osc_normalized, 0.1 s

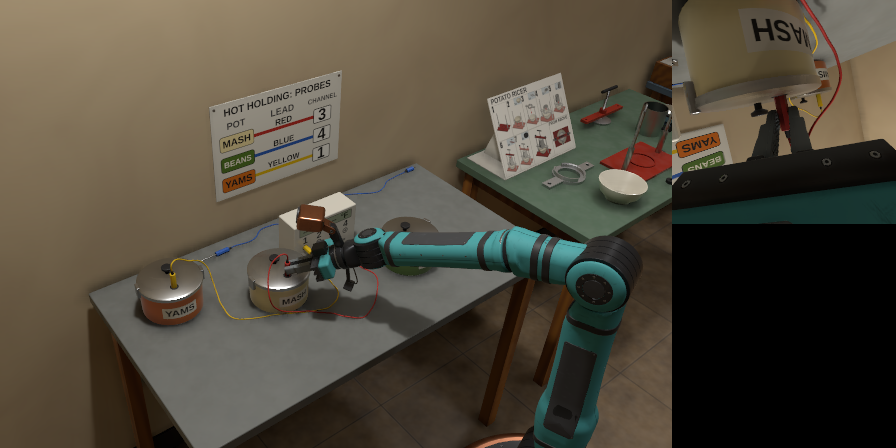R 702 335 129, 61 68 -41, -74 67 0, 14. Base. Camera -412 1015 1234, 65 -48 -59, -57 -82 4

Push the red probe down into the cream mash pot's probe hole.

[0.000, 0.000, 0.000, 0.000, 0.000, 0.000, 1.00, 0.000, 0.000, 0.000]
